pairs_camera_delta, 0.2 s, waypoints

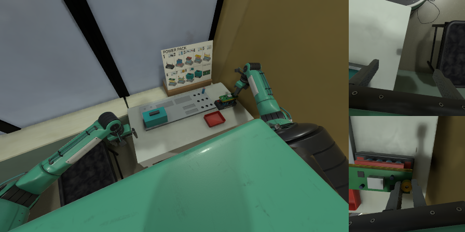R 474 -173 884, 0 55 83, 83 -47 31, 19. L -284 142 685, 0 55 83, -91 34 -23, 110. Base. Camera 1495, 0 -55 -83

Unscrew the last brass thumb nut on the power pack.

R: position x=+0 y=+0 z=+1 rotation rx=-0.1 ry=-12.7 rz=-19.2 grip=-19 | L: position x=+0 y=+0 z=+0 rotation rx=+0.1 ry=+0.0 rz=+0.0 | base forward=+0 left=+0 turn_left=+0.0
